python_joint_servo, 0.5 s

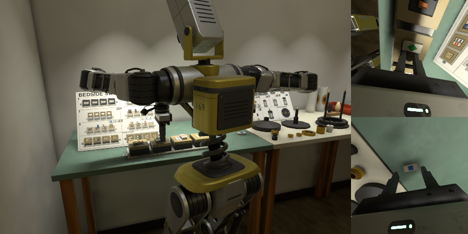R joints 108 106 -121 125 -101 83 -130, 264 -428 57, 0 0 -100, 49 87 0, 59. L joints 93 25 -106 126 83 -77 -1, 292 53 68, 1 0 -100, 98 -22 1, 19. Torso joints 424. Base. Camera -608 460 429, 85 -45 -26, -47 -88 -2
right.servo_j([1.893, 1.844, -2.104, 2.179, -1.765, 1.442, -2.263])
right.gripper.move(0.059)
left.servo_j([1.616, 0.436, -1.845, 2.203, 1.445, -1.343, -0.015])
left.gripper.move(0.019)
torso.move(0.424)
base.move(0.000, 0.000, 0.000)

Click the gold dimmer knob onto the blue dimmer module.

right.servo_j([1.822, 1.773, -2.202, 2.121, -1.818, 1.277, -2.242])
left.servo_j([1.617, 0.436, -1.845, 2.203, 1.446, -1.345, -0.015])
left.gripper.move(0.009)
